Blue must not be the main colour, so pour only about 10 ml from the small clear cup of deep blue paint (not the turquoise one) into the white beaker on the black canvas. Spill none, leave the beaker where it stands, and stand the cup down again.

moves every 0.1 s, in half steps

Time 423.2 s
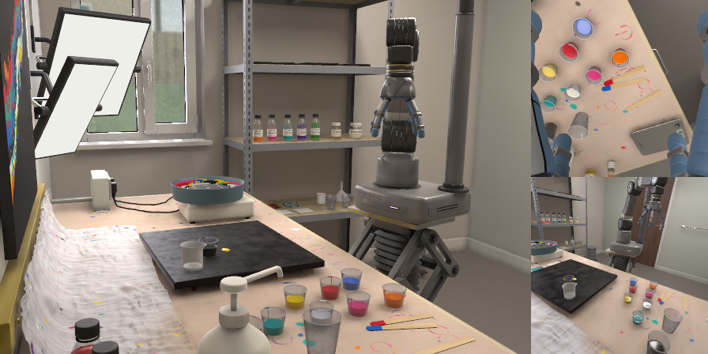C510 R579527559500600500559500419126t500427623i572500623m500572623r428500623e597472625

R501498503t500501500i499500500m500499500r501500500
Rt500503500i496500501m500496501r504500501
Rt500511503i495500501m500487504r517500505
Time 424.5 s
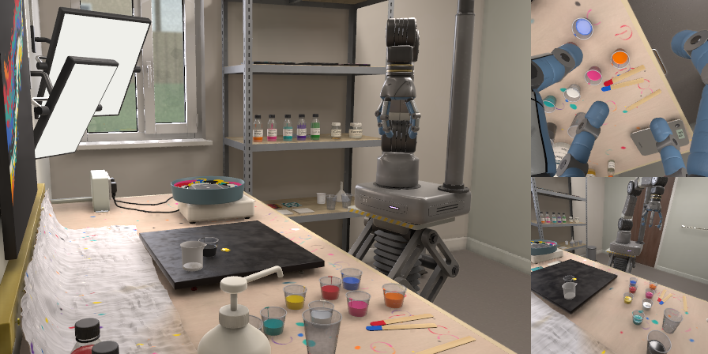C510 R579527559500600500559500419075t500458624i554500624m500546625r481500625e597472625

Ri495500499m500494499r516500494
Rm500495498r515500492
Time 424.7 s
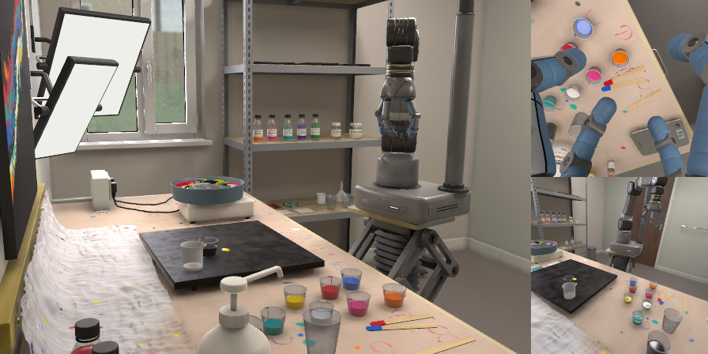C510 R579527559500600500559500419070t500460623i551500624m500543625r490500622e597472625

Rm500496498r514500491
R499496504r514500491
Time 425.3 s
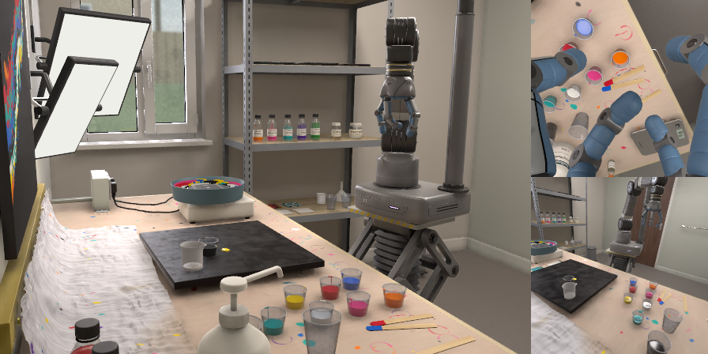C510 R579526560500600500559500419066t500460623i550500623m500540623r512500604e597472625

Rr507500490
R498500503497504501500r505500491
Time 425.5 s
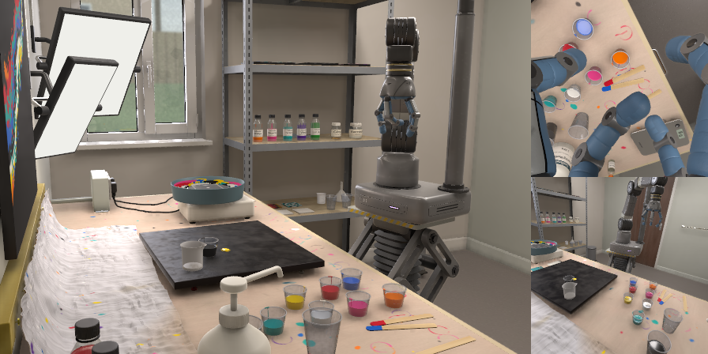C510 R579526560500600500558500419066t500460623i550500623m500540623r516500598e597472625

R496504502497510501500r503500493
R492512504494522501500r502500494
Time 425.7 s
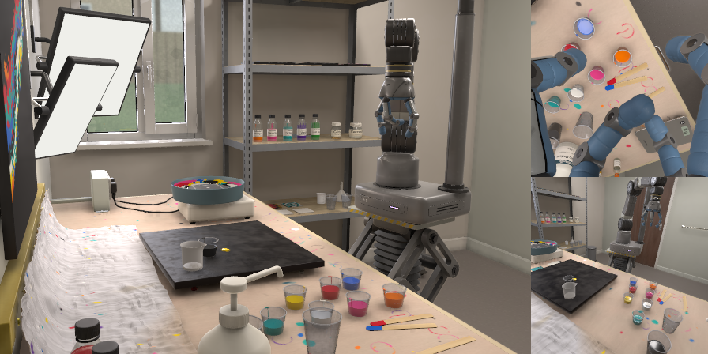C510 R579527559499600499554499416066t500460623i550500623m500540623r518500594e597472626

R486522503489534502500r501500494
R482532502482548502500r500500495
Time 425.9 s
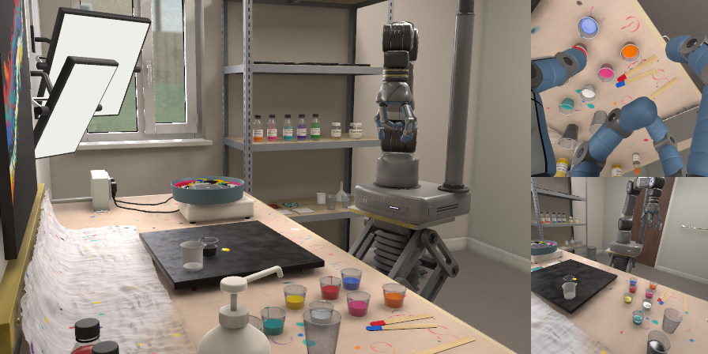C510 R577531559498600493540495409066t500460623i550500623m500540623r519500590e598471628

R480538501479560502500r500500495
R477546501477568499500r500500495
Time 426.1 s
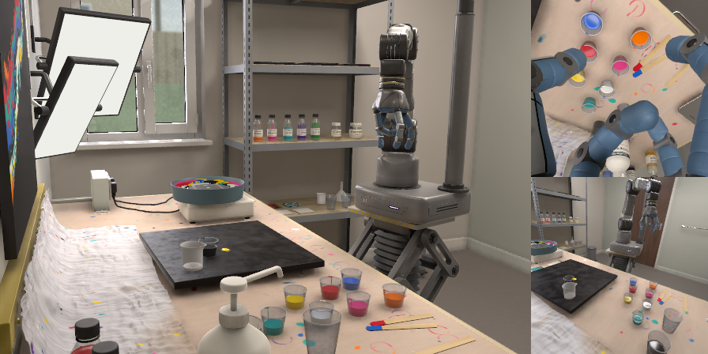C510 R574536559495599486517487402066t500460623i550500623m500540623r519500587e598471630

R477552501473570496500r499500495
R477554501473572493500r499500495
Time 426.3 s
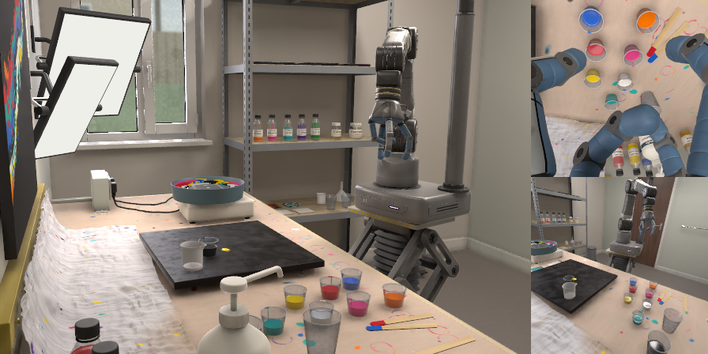C510 R572542558492597478490477403066t500460623i550500623m500540623r518500584e599470633

R478554504472570491500r499500495
R479556502471568490500r499500496
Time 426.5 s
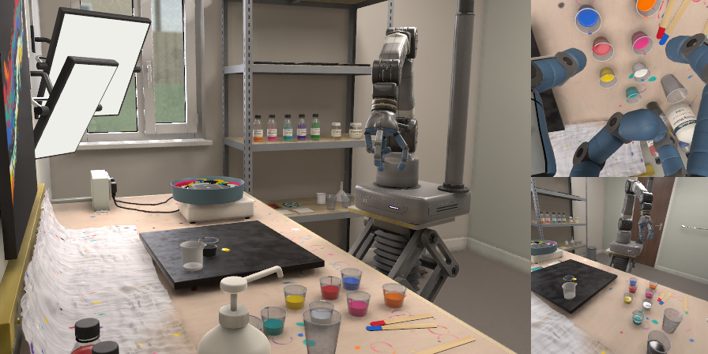C510 R569548558489595470464468412066t500460623i550500623m500540623r518500581e599470634

R479558502470568487500
R479560502470568484500
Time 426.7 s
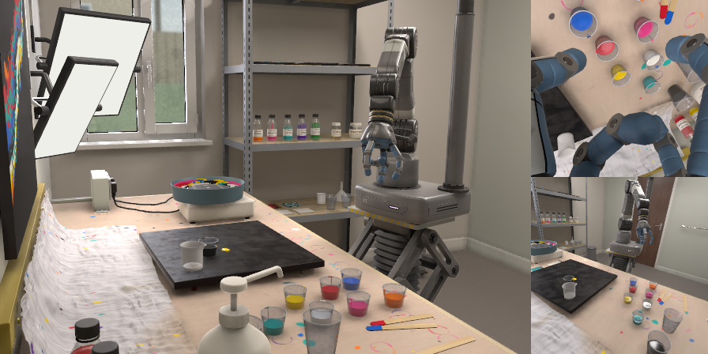C510 R567555558485592463441461429066t500460623i550500623m500540623r517500579e598470635

R480562501469568481500
R480564501470566480500
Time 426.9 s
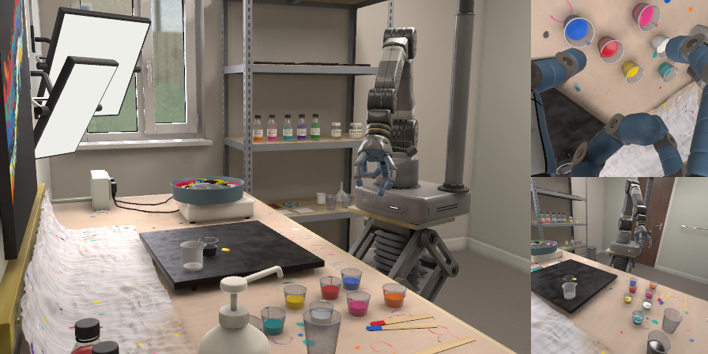C510 R564563558481588457422460452066t500460623i550500623m500540623r517500579e597470633

R480566501469564478500
R482566502467562477500
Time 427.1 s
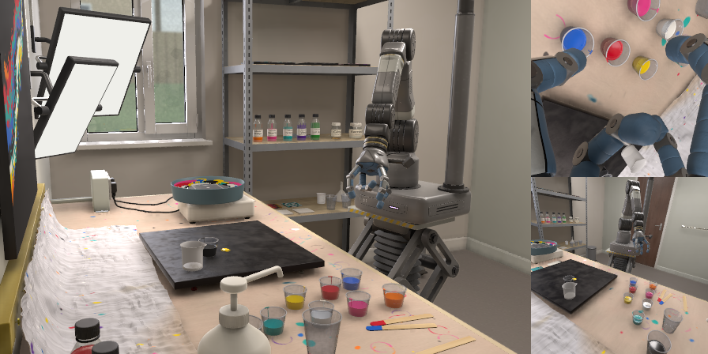C510 R562570557478585451410463477066t500460623i550500623m500540623r517500579e595471628

R482568502468560476500
R483570500469556474500
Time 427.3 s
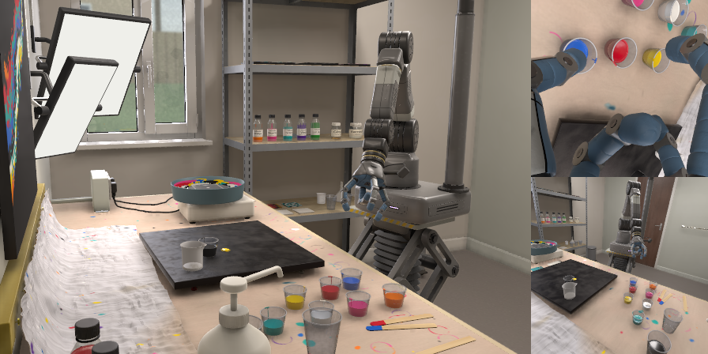C510 R560578557474581447404471502066t500460623i550500623m500540623r517500579e592474623

R484574499469554471500
R486572500472548473500
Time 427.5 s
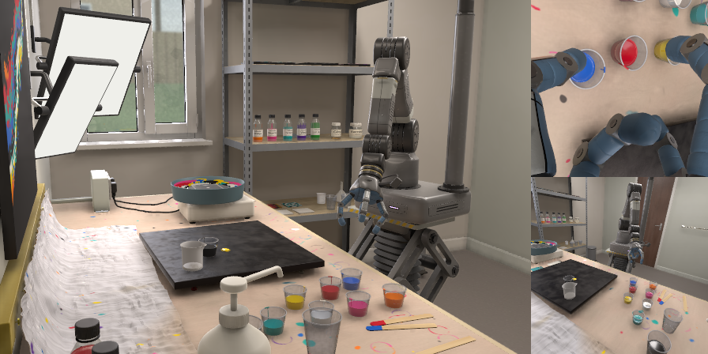C510 R559587557472578444404483523066t500460623i550500623m500540623r517500579e588478615

R489566502477540477500
R492556502481532482500
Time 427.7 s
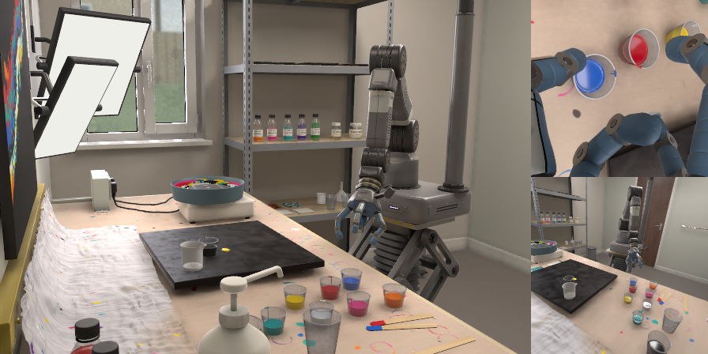C510 R557594556470576442408493538066t500460623i550500623m500540623r517500579e584484608

R496542499487522486500
R497526501493512493500
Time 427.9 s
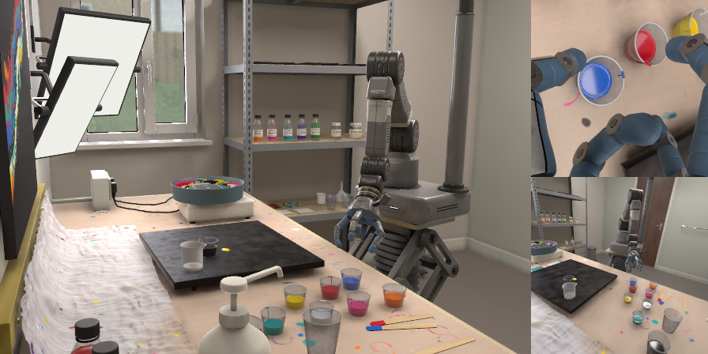C510 R557598556470575441410499544066t500460623i550500623m500540623r517500579e581489604

R499512502497504498500
R501504503498502499500
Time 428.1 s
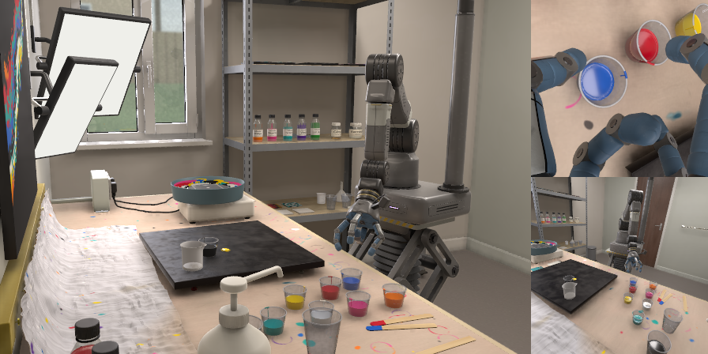C510 R557600556469574441411500545066t500460623i550500623m500540623r517500579e580490602

hold
hold
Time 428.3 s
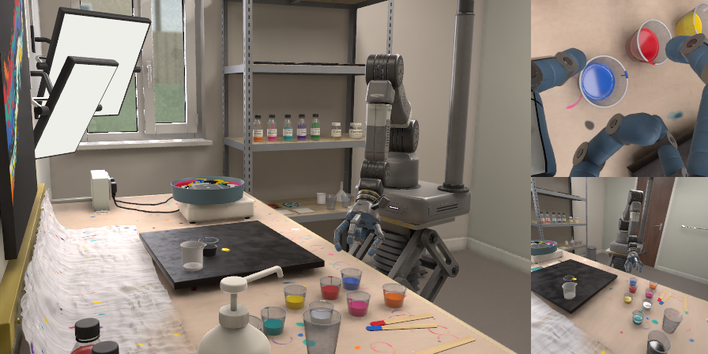C510 R557600556469574441411500546066t500460623i550500623m500540623r517500579e580491602

hold
R498504499
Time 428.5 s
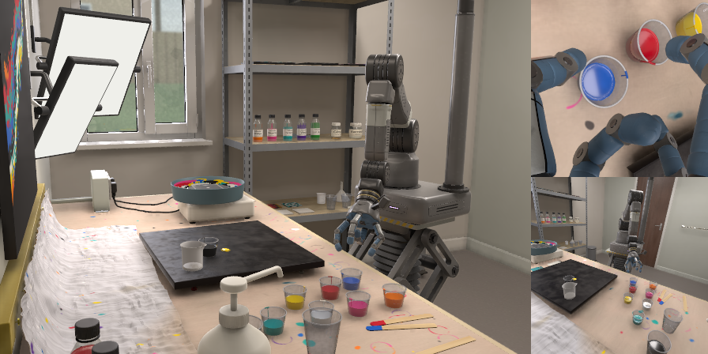C510 R557600556469574441411500546066t500460623i550500623m500540623r517500579e580491602

R495514497
R496528495
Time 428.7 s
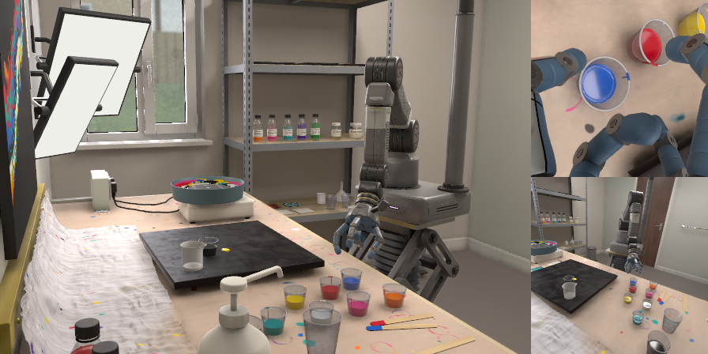C510 R556602555469574441411500546066t500460623i550500623m500540623r517500579e580492601

R496538495
R496540495
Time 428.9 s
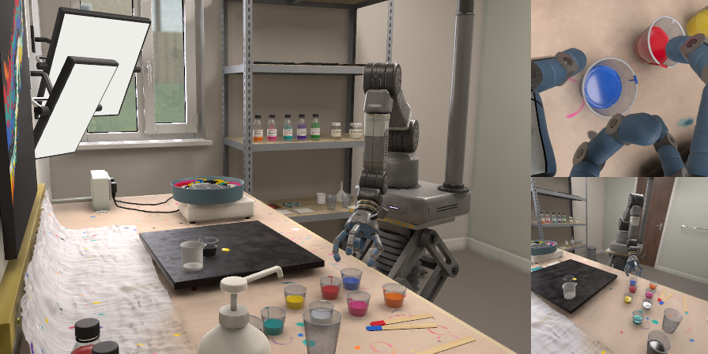C510 R556607554469574441411500546066t500460623i550500623m500540623r517500579e578496598

R497538498
R498530499
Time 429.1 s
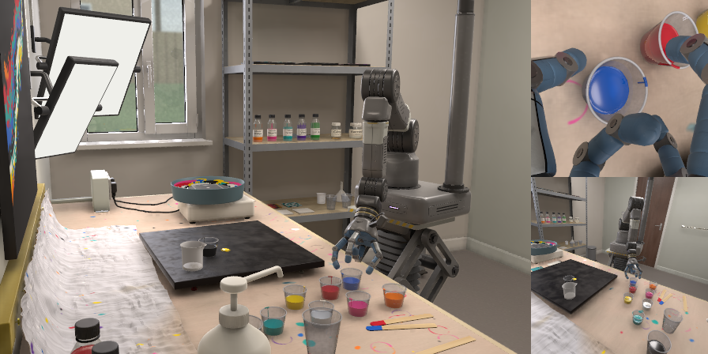C510 R555612554469574441411500546066t500460623i550500623m500540623r517500579e577501595

R500522500
R501512503
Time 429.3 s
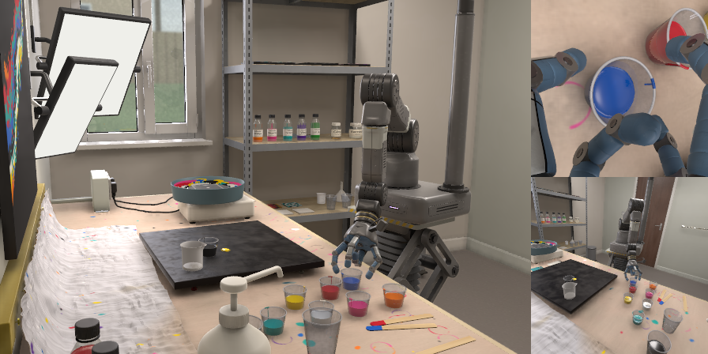C510 R555614553469574441411500546066t500460623i550500623m500540623r517500579e576503594

R501506503
hold
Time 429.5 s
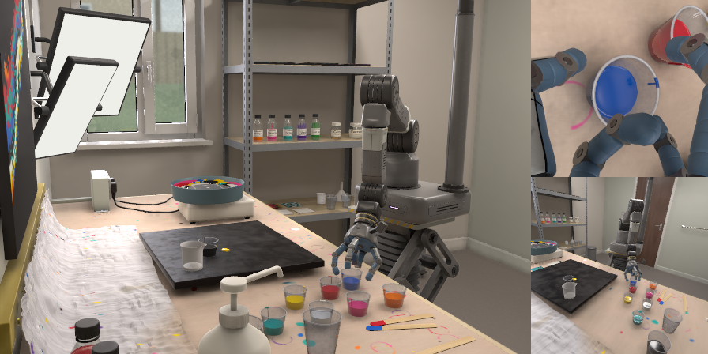C510 R555615553469574441411500546066t500460623i550500623m500540623r517500579e576504593

hold
hold
